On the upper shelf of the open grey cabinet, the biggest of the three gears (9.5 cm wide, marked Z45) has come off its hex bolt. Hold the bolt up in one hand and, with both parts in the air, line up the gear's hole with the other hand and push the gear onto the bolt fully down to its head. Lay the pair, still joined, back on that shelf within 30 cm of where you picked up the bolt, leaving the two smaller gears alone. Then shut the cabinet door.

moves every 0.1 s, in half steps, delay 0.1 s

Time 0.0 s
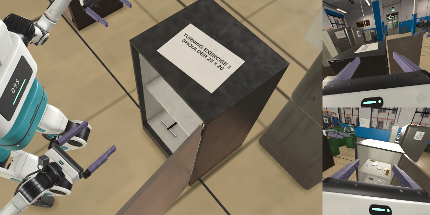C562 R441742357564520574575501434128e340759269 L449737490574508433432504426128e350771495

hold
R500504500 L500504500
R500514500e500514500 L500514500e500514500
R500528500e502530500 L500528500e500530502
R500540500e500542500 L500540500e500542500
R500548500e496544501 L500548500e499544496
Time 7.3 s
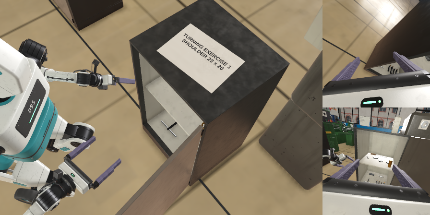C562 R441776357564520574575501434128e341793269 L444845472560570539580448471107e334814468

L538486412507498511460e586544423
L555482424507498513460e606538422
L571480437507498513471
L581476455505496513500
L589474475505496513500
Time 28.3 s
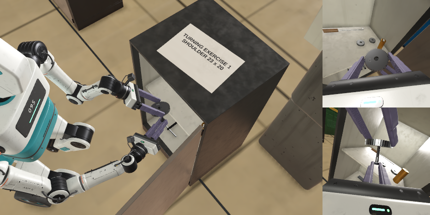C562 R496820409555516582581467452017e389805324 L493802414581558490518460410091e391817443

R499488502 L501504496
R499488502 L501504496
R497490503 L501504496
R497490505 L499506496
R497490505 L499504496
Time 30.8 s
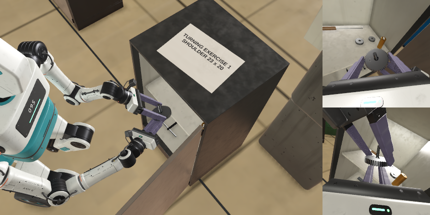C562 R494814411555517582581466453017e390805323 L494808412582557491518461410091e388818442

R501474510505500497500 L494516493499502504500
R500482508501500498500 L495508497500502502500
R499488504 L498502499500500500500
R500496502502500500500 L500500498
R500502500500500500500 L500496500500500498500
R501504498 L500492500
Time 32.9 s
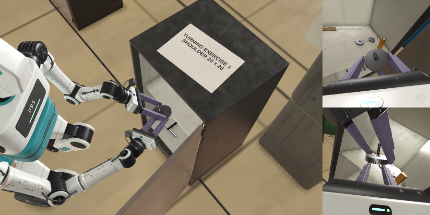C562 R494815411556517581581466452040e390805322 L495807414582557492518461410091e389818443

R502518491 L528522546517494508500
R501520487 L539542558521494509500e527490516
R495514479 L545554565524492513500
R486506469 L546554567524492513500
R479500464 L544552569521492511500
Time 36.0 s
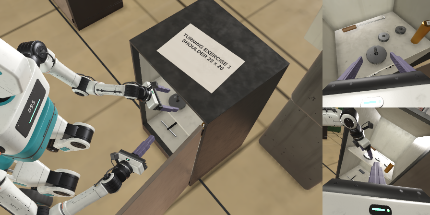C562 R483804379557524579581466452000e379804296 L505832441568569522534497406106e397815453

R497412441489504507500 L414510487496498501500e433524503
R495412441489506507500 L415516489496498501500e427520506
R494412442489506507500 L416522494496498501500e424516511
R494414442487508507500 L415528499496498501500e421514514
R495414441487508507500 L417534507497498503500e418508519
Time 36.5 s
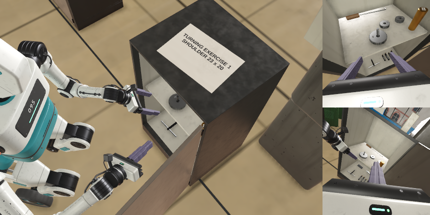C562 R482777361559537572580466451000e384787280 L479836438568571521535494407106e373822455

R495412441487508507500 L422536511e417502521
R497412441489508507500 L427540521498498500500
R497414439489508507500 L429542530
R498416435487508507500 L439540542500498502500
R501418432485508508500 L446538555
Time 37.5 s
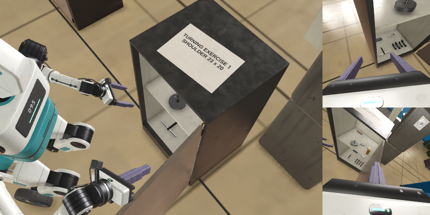C562 R484738320562562549577465446000e393751272 L447856464566572523538495408106e334810478

R526522400482510511500 L460530572504498501500e455458536
R520552417486508510500 L461528568504498501500e460460529
R512572441489506507500 L466524560504500501500e467464523
R503568470493504504500 L474520546504500501500
R496550491 L483514531
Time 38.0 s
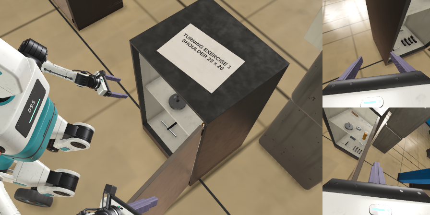C562 R488750301559571538576465446000e391749271 L438863480565572526538499408106e325801485

R496526501 L492506517
hold
hold
L500500500
R497500503
R482502511
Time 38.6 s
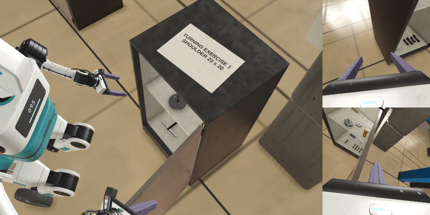C562 R488754301559571537576465446000e389753269 L437864483565571526538499408106e323799486

R462502522500498498500
R444502539501496498500
R431500555501494498500
R421502572502490500500
R426502574502490500500
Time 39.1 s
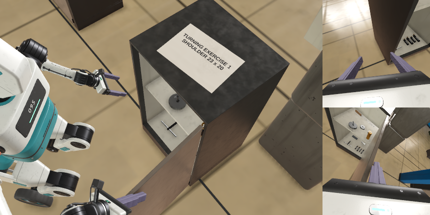C562 R476755309560570539577464447000e382756265 L437864483565571527538499408106e323799486

R431502579502490500500
R437500584502490500500
R444500587504492499500
R452500586503492497500
R461500582501492498500
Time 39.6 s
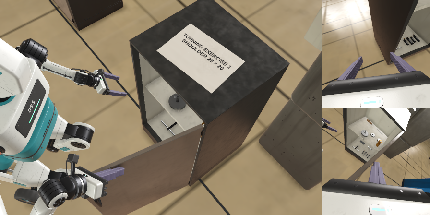C562 R457755334558568545580463453000e379759263 L437864483565571527538499408106e323799486

R470500576502492500500
R477500566502492500500
R483500556502494500500
R488498550502494500500
R490498544
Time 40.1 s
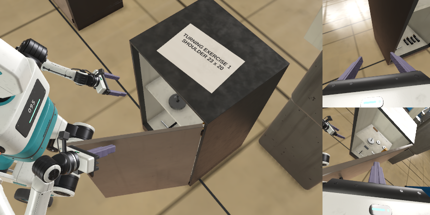C562 R450755352556567549582462457000e387759269 L437864483565571527538499408106e323799486

R493500537502496500500
R494500533
R497500528500498498500
R496500524500498498500
R497500513
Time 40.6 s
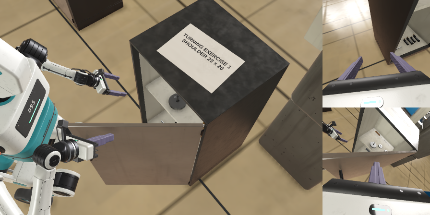C562 R448755361555566551583462460000e392758273 L437864483565571527538499408106e323799486

R499500504
hold
hold
R500500502
R500500506
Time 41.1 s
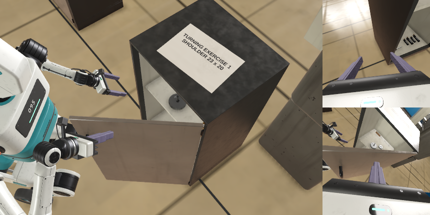C562 R448755362555566551583462460000e392758273 L437864483565571526538499408106e323799486

R500500508500498500500
R498500509
R499500511
R499500511500498500500
R499500511
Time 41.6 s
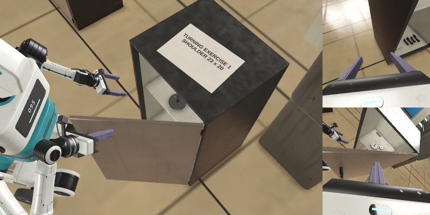C562 R448755365555566552583462461000e394758274 L437864483565571527538499408106e323799486

R499500511
R499500511
R500500508502498500500e507508511
R501498510e506508509
R501500510
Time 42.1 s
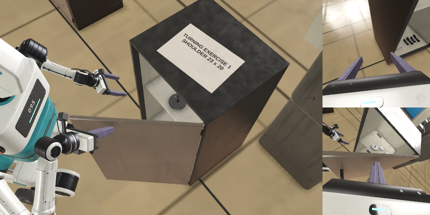C562 R448755367554566553584462462000e396758276 L437864483565571526538499408106e323799486

R501500510
R500500508
R498500509
R499500511500498500500
R499500513
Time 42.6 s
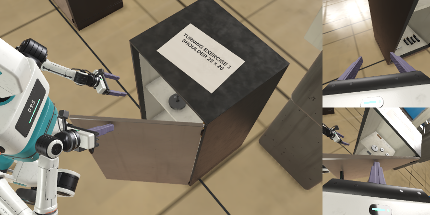C562 R448755370554565553584462462000e398758278 L437864483565571527538499408106e323799486

R501500510
R501500510
R501500510
R500500508
hold
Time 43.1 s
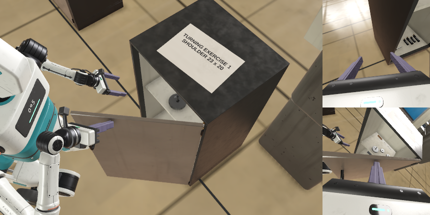C562 R448755373553566553584462462000e399758280 L437864483565571526538499408106e323799486

hold
R502500522501496498500
R504500548
R508500579501494498500
R514500596501492498500
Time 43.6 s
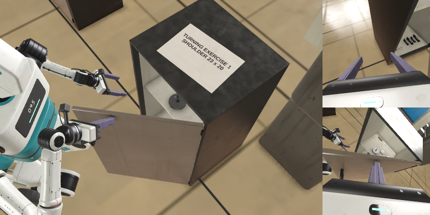C562 R448755380553565555585461464000e404757286 L437864483565571527538499408106e323799486

R520500604503490497500
R527500605503490497500
R533498599501492498500
R538498593501492498500
R539498581503492497500
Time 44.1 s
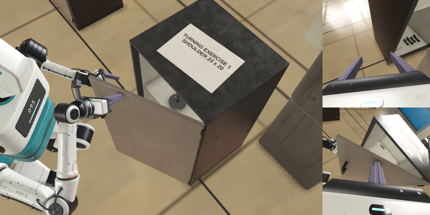C562 R455755404550563559587460470000e413755303 L437864483565571527538499408106e323799486

R538500569503494497500
R537498557503496495500
R533498549501496498500
R531500542501496498500
R528500536501496498500
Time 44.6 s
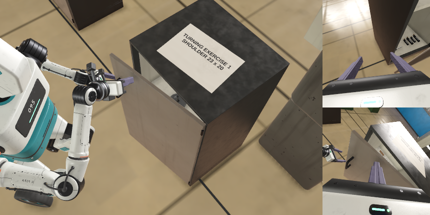C562 R465755422548562563587459474000e417752317 L437864483565571527539499408106e323799486

R526498529
R523498525502498500500
R520500522501498498500
R517500518501498498500
R515500517
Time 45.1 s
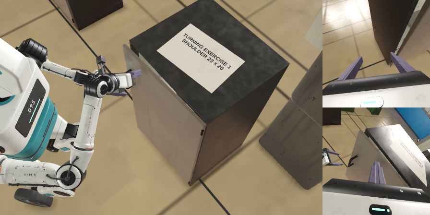C562 R471755430546560565588458476000e418751325 L437864483565571527538499408106e323799486

R514500513500498500500
R513500511
R513498511
R511500512
R511500510
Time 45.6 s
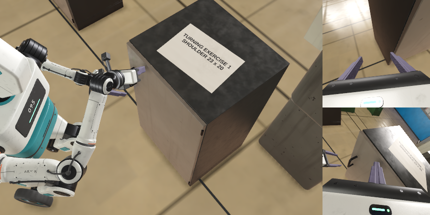C562 R475755434546560565588458477000e418749329 L437864483565571527538499408106e323799486

hold
hold
R493494496501500498540
R474486480501500498540
R448480459502500500540e498512459
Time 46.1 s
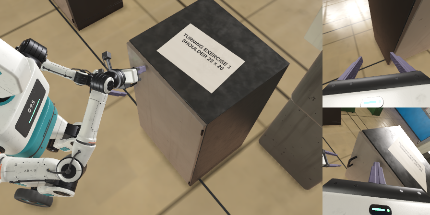C562 R474754434546560565588458478000e418749327 L437864483565571526538499408106e323799486

R436478450500500500540
R446480458500500500540
R462486471500500500521
R480494485
hold
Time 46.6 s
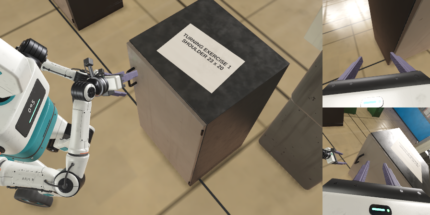C562 R462749424546559566587457477051e418750318 L437864483565571526538499408106e323799486

hold
R500500500
hold
hold
hold
